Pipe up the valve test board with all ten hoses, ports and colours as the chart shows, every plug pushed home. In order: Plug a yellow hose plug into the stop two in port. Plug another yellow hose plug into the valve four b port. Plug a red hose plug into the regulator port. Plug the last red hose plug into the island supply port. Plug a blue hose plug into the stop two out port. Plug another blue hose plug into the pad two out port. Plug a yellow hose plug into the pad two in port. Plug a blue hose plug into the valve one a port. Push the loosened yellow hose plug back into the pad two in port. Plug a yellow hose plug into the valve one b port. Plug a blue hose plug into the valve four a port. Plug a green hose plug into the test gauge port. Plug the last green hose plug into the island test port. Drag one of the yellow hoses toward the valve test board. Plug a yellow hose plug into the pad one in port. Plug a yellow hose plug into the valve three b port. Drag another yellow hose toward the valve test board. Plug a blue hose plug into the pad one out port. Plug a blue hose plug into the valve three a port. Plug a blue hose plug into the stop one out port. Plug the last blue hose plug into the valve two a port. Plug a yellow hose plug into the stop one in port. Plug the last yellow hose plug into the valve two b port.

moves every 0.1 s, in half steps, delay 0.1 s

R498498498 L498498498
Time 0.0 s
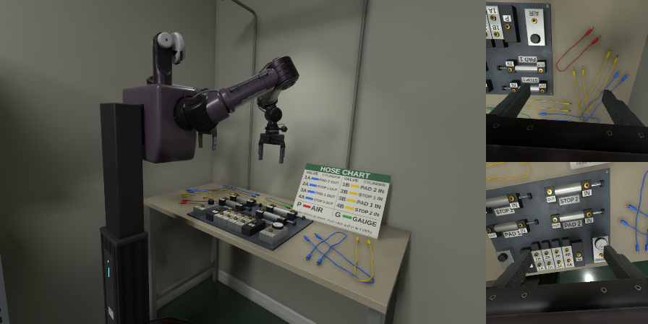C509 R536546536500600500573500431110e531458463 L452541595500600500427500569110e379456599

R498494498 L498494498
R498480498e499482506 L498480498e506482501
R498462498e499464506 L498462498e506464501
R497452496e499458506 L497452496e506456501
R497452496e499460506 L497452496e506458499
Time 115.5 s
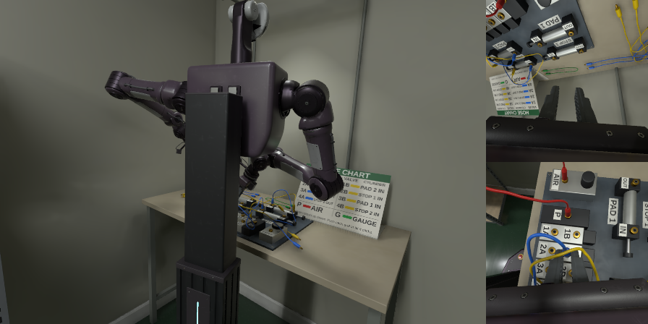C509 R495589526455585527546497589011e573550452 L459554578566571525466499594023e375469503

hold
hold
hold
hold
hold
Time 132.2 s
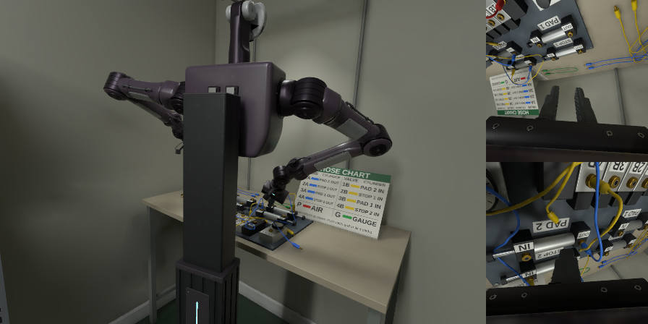C509 R537597526490580559416461538000e614511457 L459554578566571525466499594023e375470503

hold
R497508496500492490526
R493520495500482480500
R489534494502470467500
R488544492502462457500
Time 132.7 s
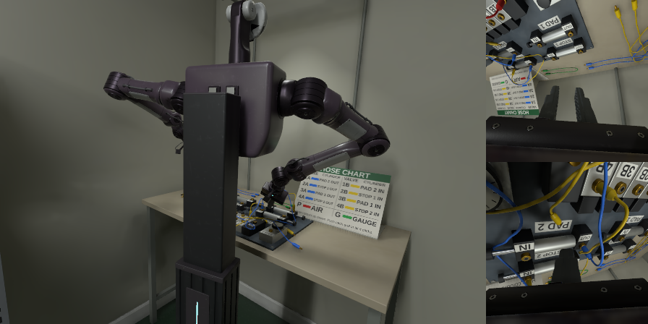C509 R536599526492581558411467532000e613512460 L459554578566571525466499594023e375470503

R488546492500462457500
R491546494498468466500
R495544495498480480500
R500538498501492492500
R500526498
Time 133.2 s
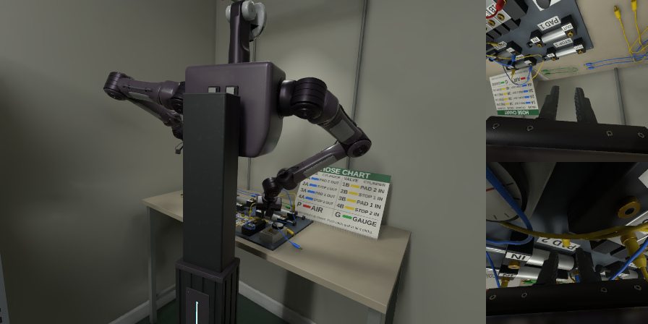C509 R533611525501582557400498504026e604515473 L459554578566571525466499594023e375470503

R500514498
R501510496
R501508496
R502508498
R500506498
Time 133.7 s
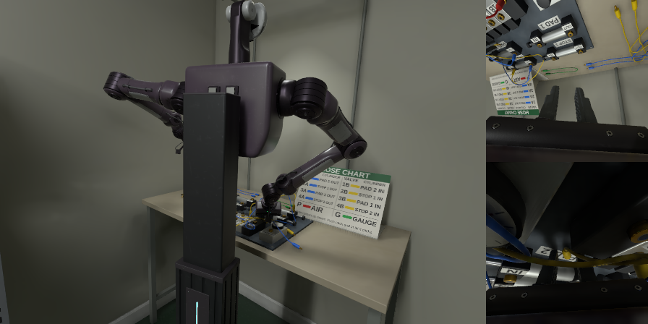C509 R533617525501582558400500503026e601517475 L459554578566571525466499594023e375470503

R500504498
hold
hold
R501502496
R501500494498500500474
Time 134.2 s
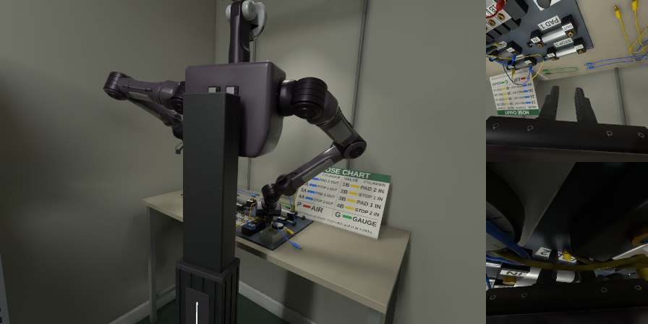C509 R533617525502582558400500503026e601517475 L459554578566571525466499594023e375470503

hold
R501500492500500500500
hold
hold
R504500497
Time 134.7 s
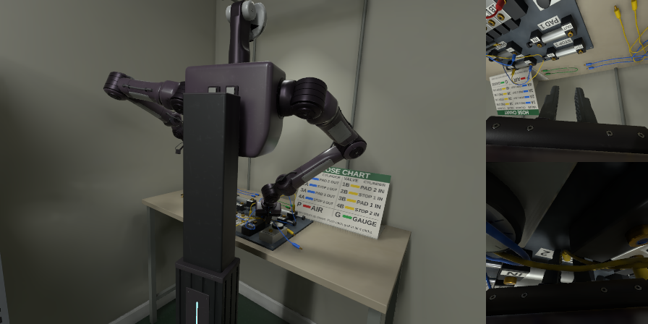C509 R533617524502582557400500503012e601517475 L459554578566571525466499594023e375470503

R504498499
R504490499
R502478500
R500460498
R499448496
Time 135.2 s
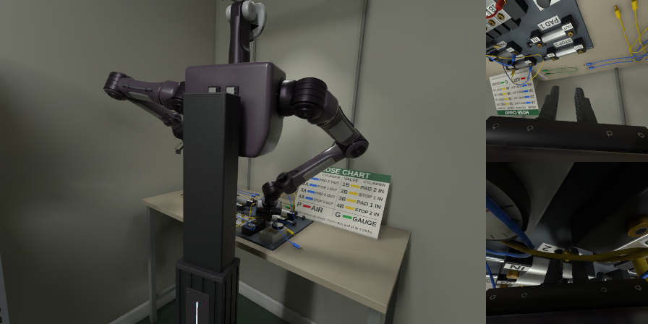C509 R533615524502582557400500503012e603516474 L459554578566571525466499594023e375470503

R502444498501506506500
R504446499501514514500
R508456499499528527500
R512466498499542539500
R514470497498550547500
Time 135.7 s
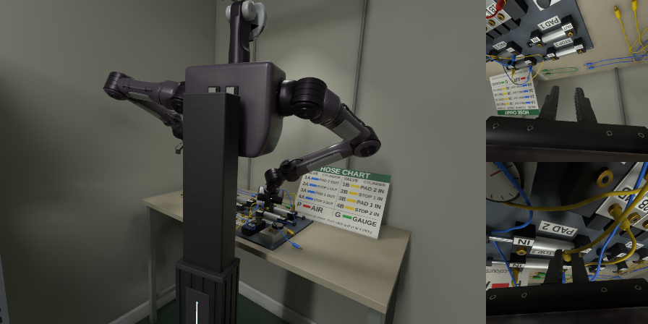C509 R534601524498582557403485519012e609513465 L459554578566571525466499594023e375470503

R514472499498554553500e520500441
R514474499496556554500
R516472499493556552500
R514472499491554552500
R516474499491554552500
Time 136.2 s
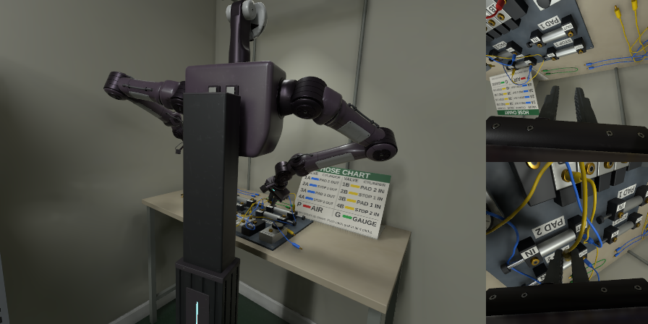C509 R538593525488581557443447563012e615514449 L459554578566571525466499594023e375470503

R516476499489554553500
R518480499487554553500e511486470
R522488500485554554500
R527496501483554552500
R529500501481554552500
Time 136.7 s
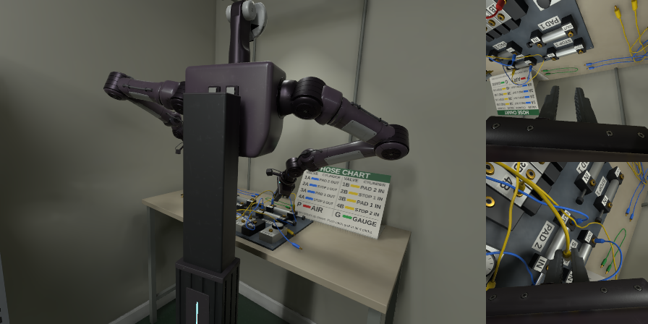C509 R543588525476579556511445583012e617511438 L459554578566571525466499594023e375470503

R529502501479552553500
R529502501479552553500
R528502499477550551500
R526506499478546545500
R522514500481538538500
